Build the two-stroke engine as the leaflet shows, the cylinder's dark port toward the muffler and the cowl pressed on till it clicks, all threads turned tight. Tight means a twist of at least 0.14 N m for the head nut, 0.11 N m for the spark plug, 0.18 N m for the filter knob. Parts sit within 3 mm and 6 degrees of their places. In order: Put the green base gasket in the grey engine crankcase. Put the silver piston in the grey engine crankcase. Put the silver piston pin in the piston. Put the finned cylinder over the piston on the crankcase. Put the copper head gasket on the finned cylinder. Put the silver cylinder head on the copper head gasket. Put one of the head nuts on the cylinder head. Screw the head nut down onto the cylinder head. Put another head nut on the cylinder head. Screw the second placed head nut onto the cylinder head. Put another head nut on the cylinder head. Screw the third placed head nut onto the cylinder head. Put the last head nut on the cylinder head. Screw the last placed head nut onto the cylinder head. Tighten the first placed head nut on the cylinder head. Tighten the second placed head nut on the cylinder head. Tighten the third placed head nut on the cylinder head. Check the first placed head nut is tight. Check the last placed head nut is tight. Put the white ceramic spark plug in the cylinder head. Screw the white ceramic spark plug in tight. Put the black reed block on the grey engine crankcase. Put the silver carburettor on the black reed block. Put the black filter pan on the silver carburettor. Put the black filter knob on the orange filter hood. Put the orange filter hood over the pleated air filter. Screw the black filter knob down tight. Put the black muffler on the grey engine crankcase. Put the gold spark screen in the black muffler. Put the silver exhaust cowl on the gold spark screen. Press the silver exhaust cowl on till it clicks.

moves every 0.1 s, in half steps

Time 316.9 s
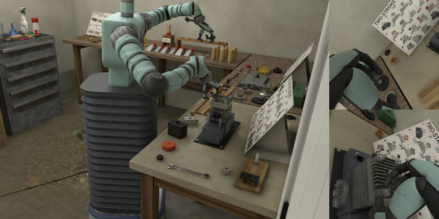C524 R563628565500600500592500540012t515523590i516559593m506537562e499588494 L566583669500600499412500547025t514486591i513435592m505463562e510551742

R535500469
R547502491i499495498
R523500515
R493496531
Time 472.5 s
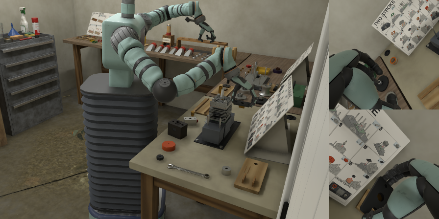C524 R589613532501600500588499453062t513502605i517576605m503577605e510594503 L567583667500600500412500547025t514486591i513435592m505463562e510552741

R498440589
R498442589
R499450592
R499460594
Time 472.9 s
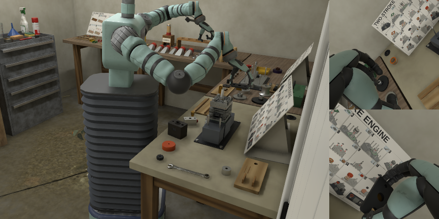C524 R589602552500600500588499453062t513502605i517576605m503577605e522588512 L567583667500600500412500547025t514486591i513435592m505463562e510552741

R499476600
R498492602e548466556
R499510600e541476558
R498526596e532500566
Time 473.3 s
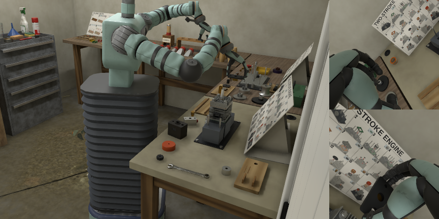C524 R590601575500600499588500453062t513502605i517576605m503577605e533581525 L567583667500600500412500547025t514486591i513435592m505463562e510552741

R497546585e521524567
R496564574e509540561
R497578558502500499500
R498588541
